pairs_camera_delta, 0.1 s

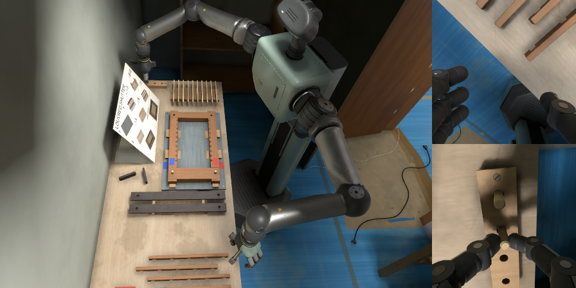R -397 -375 1771, -9 53 85, -6 -85 52, 4, tips 0 -11 144, 23 91 139, 0 11 146, -23 93 137. L 99 403 1149, -9 58 81, -70 -61 36, 72, tips 0 46 145, 23 -44 147, 0 -44 146, -23 -44 147. Base. Camera 1289, 9 -59 -81

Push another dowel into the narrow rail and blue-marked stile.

R: position x=+0 y=+0 z=+0 grip=-4 thumb thumb_x=+0 thumb_y=+11 thumb_z=-5 index index_x=+0 index_y=+0 index_z=+1 middle middle_x=+0 middle_y=-18 middle_z=-8 ring ring_x=+0 ring_y=-4 ring_z=+3 | L: position x=+0 y=+0 z=+0 grip=-1 thumb thumb_x=+0 thumb_y=+0 thumb_z=+0 index index_x=+0 index_y=-1 index_z=+0 middle middle_x=+0 middle_y=+0 middle_z=+0 ring ring_x=+0 ring_y=-1 ring_z=+0 | base forward=+0 left=+0 turn_left=+0.0
